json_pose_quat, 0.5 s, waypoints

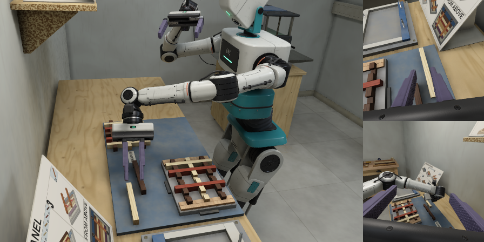R 395 86 435, 38 89 -23, 90 -42 -12, 128. L 603 470 87, 6 70 -71, 100 -8 0, 34. Base. Camera 686 1284 706, -23 -86 -46, -97 23 6
{"right": {"position": [0.395, 0.086, 0.435], "rotation": [0.373, -0.682, -0.390, -0.494], "gripper": 0.128}, "left": {"position": [0.603, 0.470, 0.087], "rotation": [0.257, -0.680, -0.628, -0.279], "gripper": 0.034}, "base": [0.000, 0.000, 0.000]}

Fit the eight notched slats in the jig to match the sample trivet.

{"right": {"rotation": [0.374, -0.682, -0.390, -0.494]}, "left": {"position": [0.615, 0.474, 0.077], "rotation": [0.272, -0.643, -0.664, -0.269]}}
